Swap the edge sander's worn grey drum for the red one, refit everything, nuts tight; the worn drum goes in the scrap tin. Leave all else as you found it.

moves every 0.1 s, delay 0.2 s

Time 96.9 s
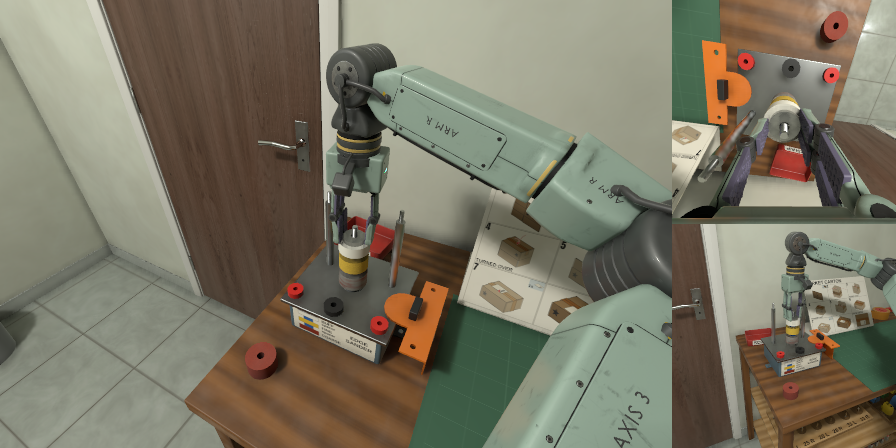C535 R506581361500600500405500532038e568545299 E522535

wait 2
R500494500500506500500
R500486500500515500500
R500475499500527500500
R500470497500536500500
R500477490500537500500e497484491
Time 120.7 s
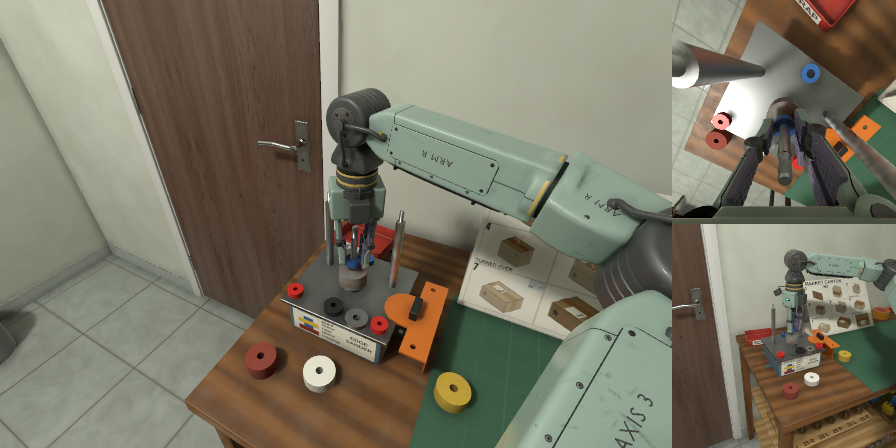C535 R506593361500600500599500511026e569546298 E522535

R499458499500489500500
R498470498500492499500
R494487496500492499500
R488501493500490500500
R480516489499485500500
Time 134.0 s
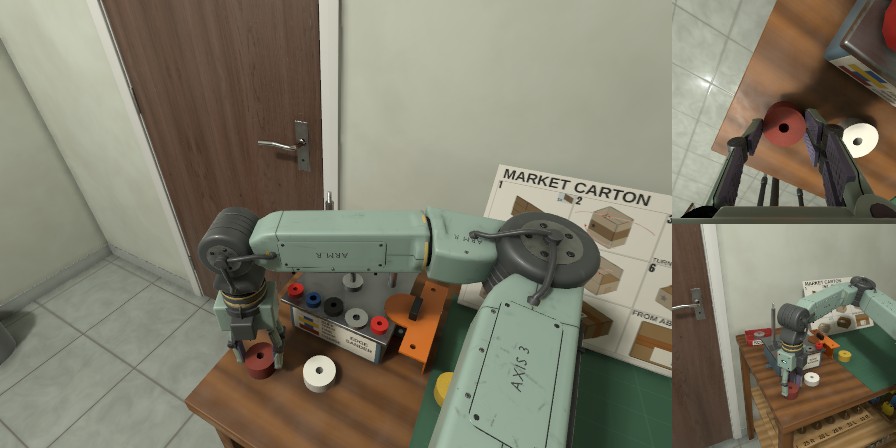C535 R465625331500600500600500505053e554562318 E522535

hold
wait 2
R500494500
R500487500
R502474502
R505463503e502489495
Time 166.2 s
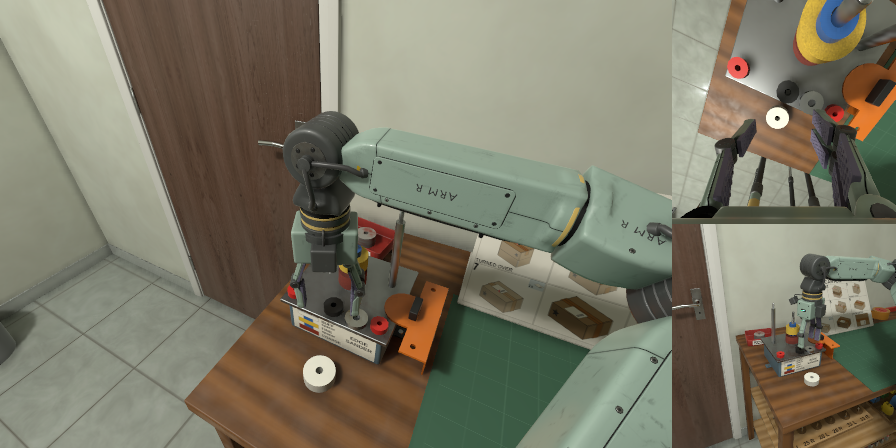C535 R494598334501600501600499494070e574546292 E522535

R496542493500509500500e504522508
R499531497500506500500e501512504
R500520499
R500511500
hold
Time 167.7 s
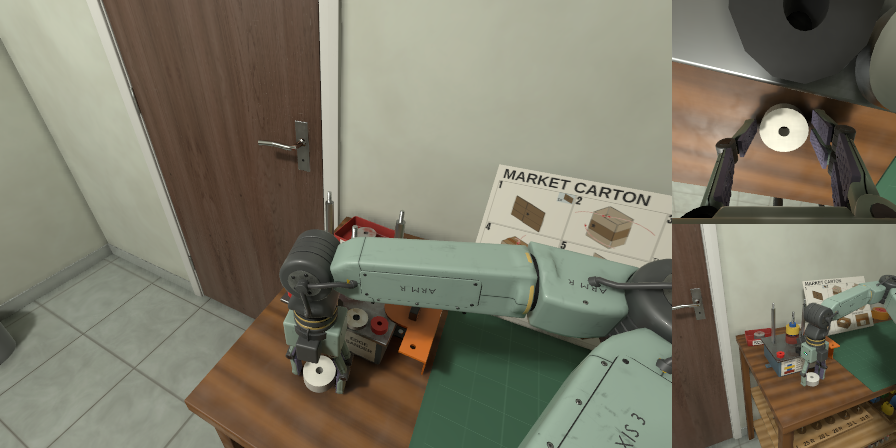C535 R491631326500600500597500475066e576561297 E522535

hold
hold
hold
R500494500
R500486500
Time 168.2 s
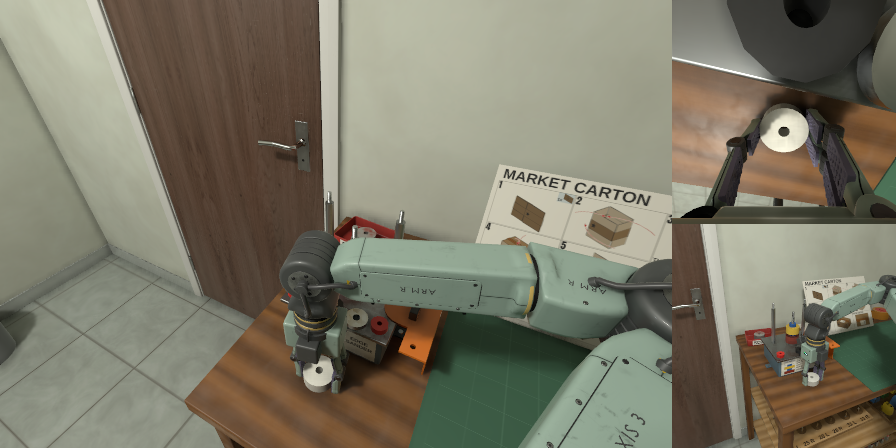C535 R491631326500600500597500475054e576561297 E522535

R500473500500499500500
R501461500
R501451501500498500500
R501443503500497500500e496480494
R502440506499497500500e495482496
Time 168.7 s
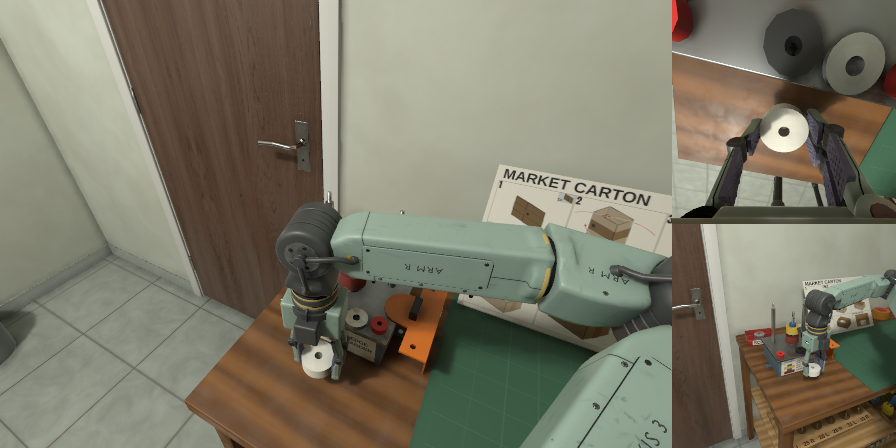C535 R491617326500600500597500476053e576556295 E522535

R505440512499497500500
R509443521499496500500
R512449528500495499500
R516457537500494499500
R519463544500494500500
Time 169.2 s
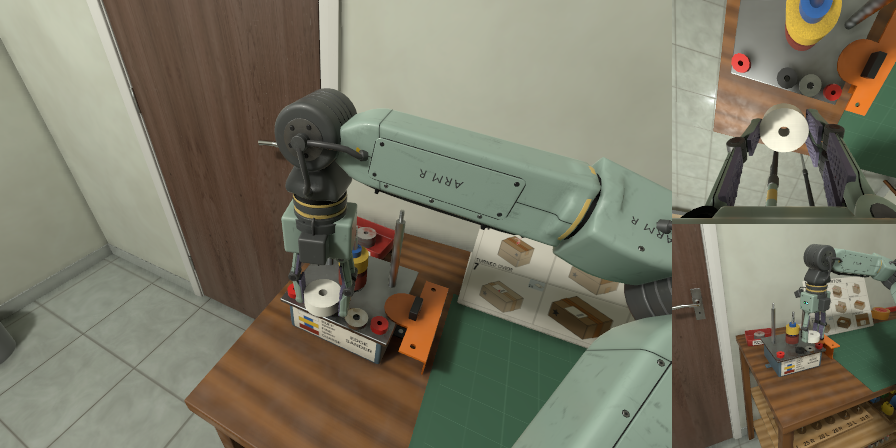C535 R494586333500600500598500483053e573545293 E522535

R521474546500495500500
R520482544501496499500
R516489537501497499500
R512495526501497499500e493504511
R507501514
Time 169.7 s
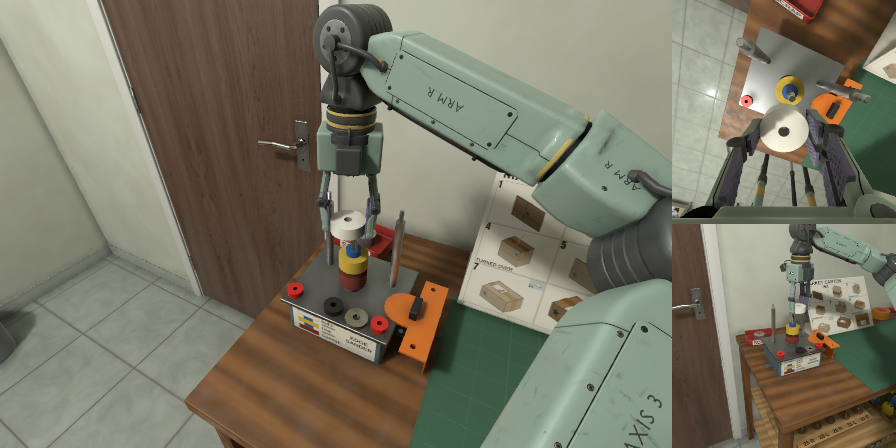C535 R503570355500600499600500492053e567542298 E522535

R503506506501499500500
hold
R500502500
hold
hold
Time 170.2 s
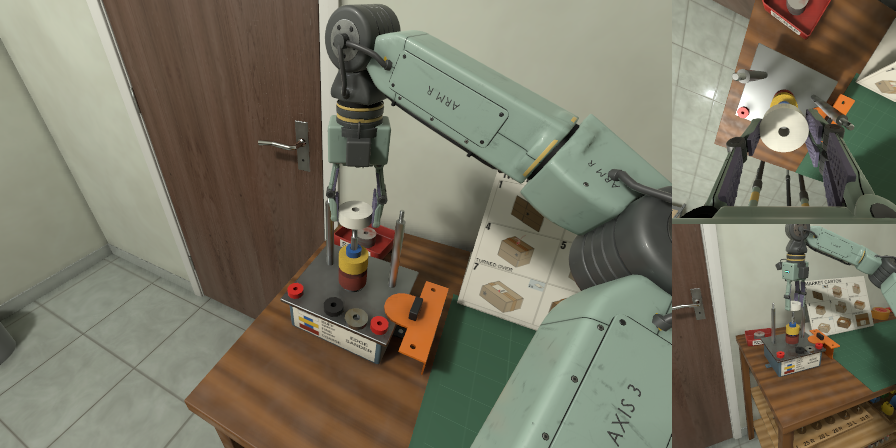C535 R506571360500600500600500495053e565544301 E522535

R500506500
R500512500
R500516500
R500517500
R500516500
R500513500
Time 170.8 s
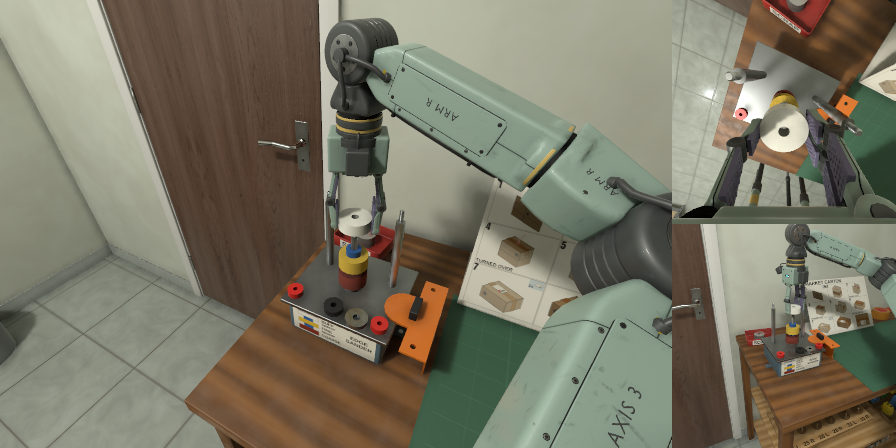C535 R506576360500600500600500495053e566546301 E522535

R500507500
hold
R500500500
hold
R500501500
R500506500
R500512500
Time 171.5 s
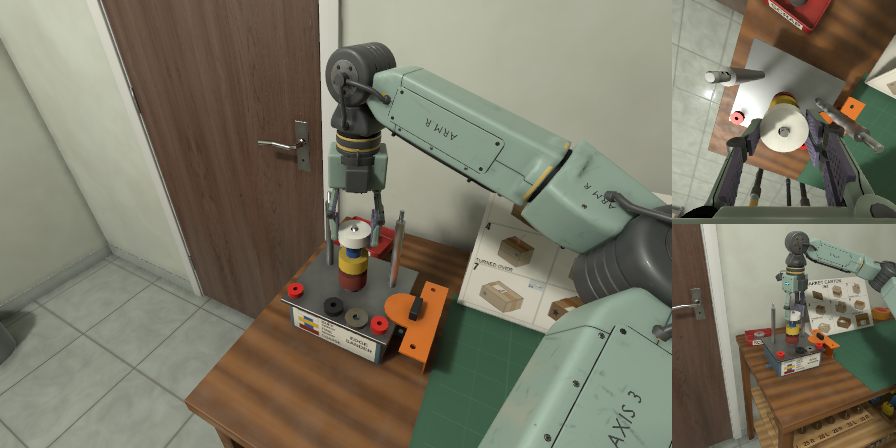C535 R506581360500600500600500495053e568548301 E522535

R500513500
R500511500
R500507500
hold
hold
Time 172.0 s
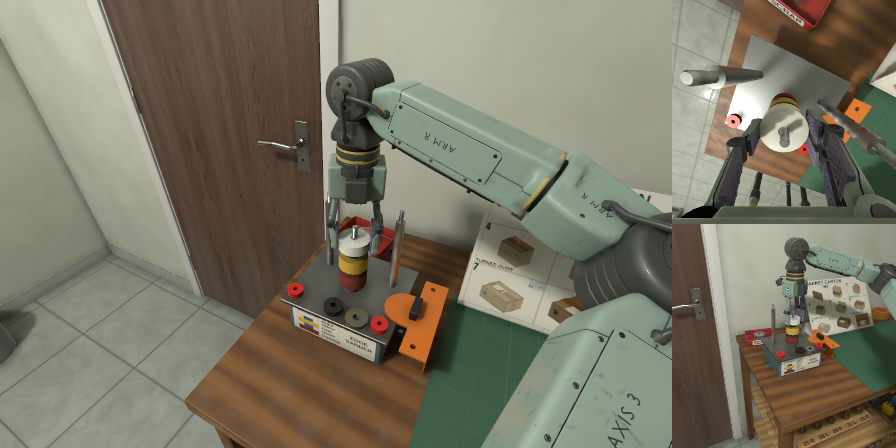C535 R506586360500600500600500495053e569550301 E522535

R500500500499500500514
hold
hold
R500500500
hold
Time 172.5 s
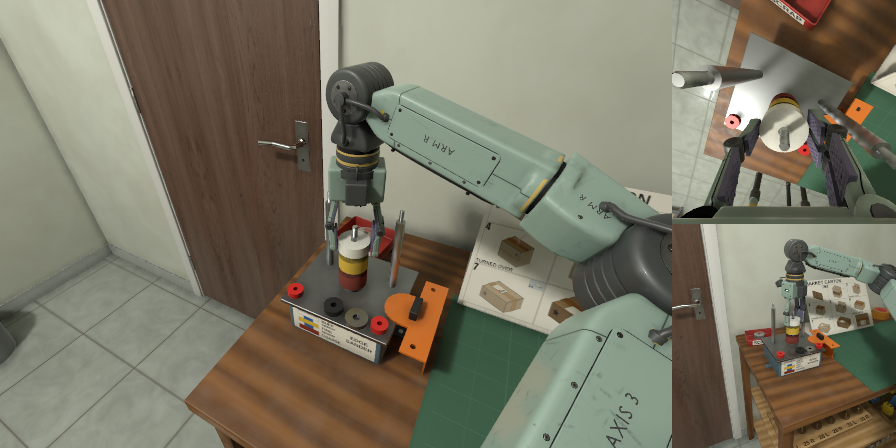C535 R506587360500600499600500495062e569551301 E522535

hold
R500499500501499500500
R500494500500496500500
R500488498500491500500
R500482492500484500500
R501479483500478500486
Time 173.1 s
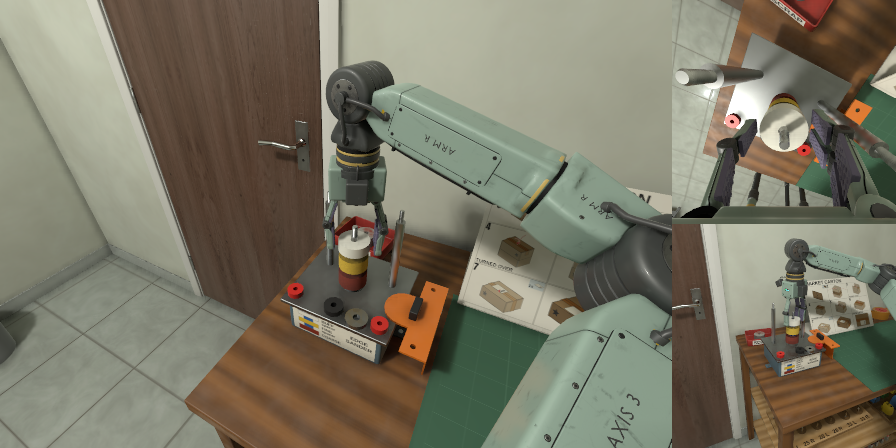C535 R506586360500600500600500497068e569550301 E522535

R501484471500475500500e509489482
R502495462500474500500e515493477
R501510463500474500500e517504480
R501525470499475500500e516507481
R501539482499477500500e514516489
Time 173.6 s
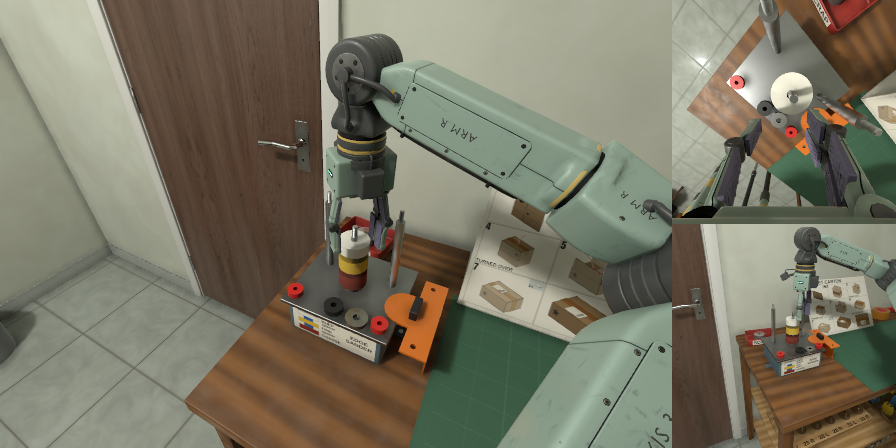C535 R506578349500600501593500536054e572547295 E522535

R501548490499478500500e512525497
R500546496499482500500e508514496
R500537499499487500500e505506495
R500524499500493500500e504506497
R500515500e503506499
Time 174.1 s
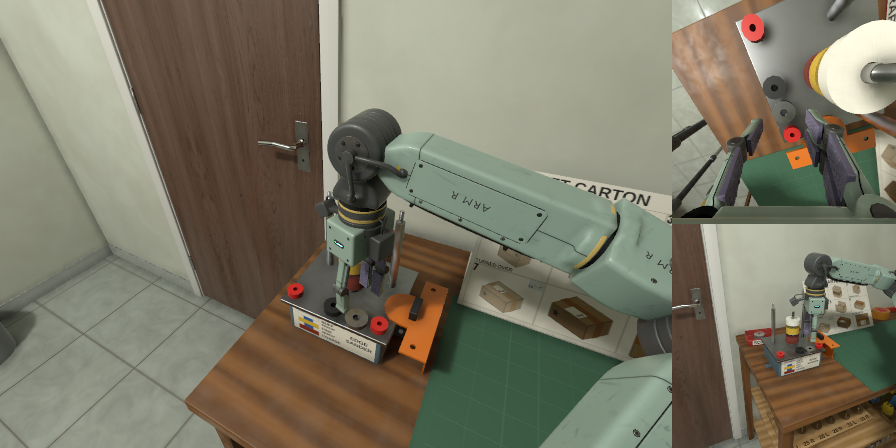C535 R507598339500600500571500571054e579555289 E522535

R500508500
hold
hold
hold
R500503500
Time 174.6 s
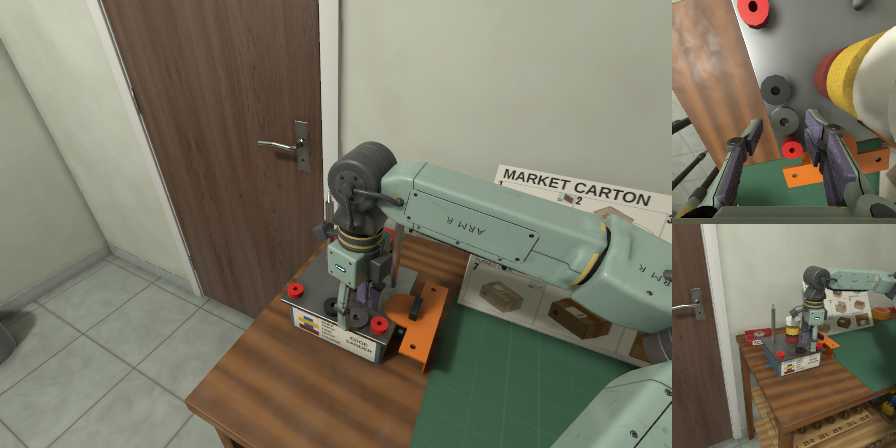C535 R507606339500600500566500575054e580557289 E522535

R500507500
R500509500
R500508500500500500479
hold
R500501500
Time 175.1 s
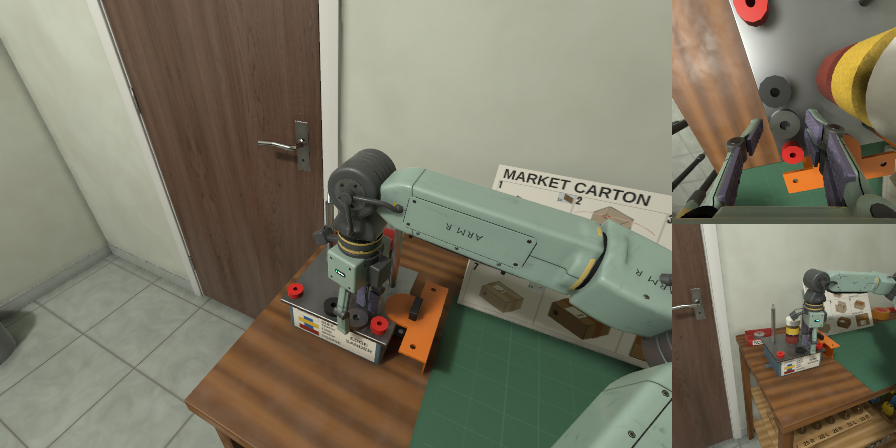C535 R507609339500600500566500575054e581558289 E522535

hold
hold
hold
hold
hold
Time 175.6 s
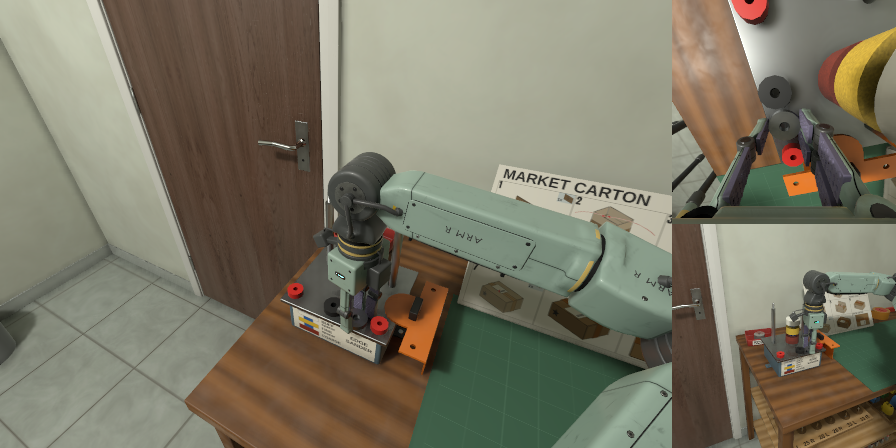C535 R507609339500600500566500575038e581558289 E522535

R500494500
R500486500
R500472500
R500460500
R500450501
R499444503
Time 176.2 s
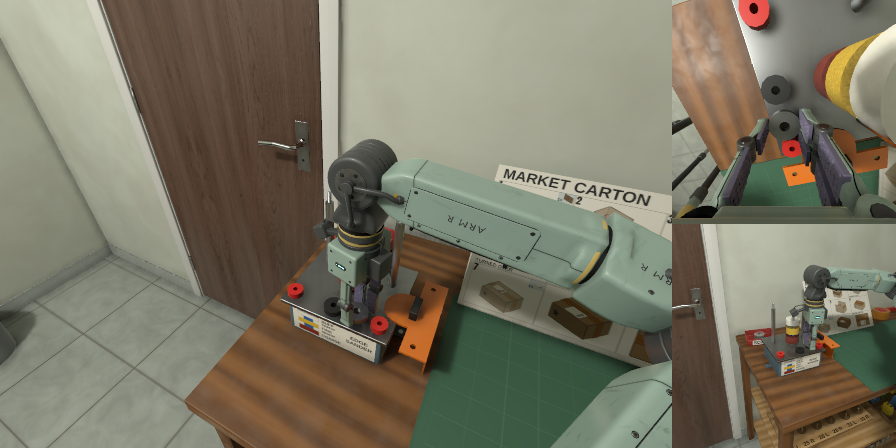C535 R507603339500600500566500575038e580555288 E522535

R499446510
R499454520
R499469532
R499483540
R499495538
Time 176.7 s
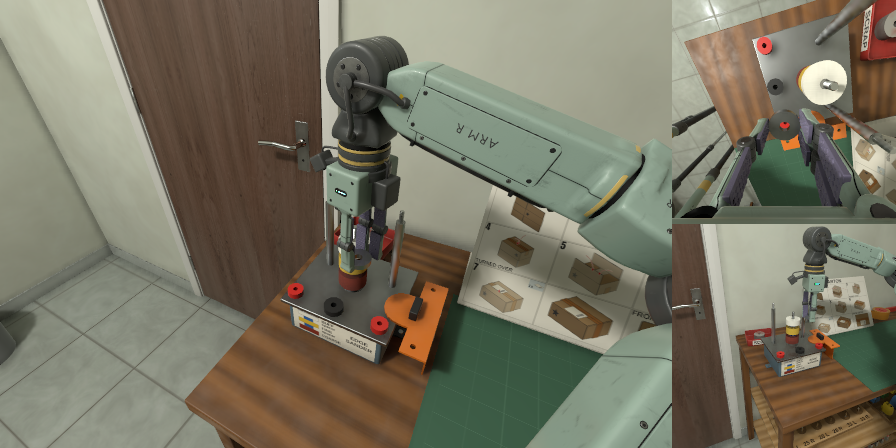C535 R506576344500600500566500575038e573543290 E522535

R499501530
R500506517
R500508508
R500506502
hold
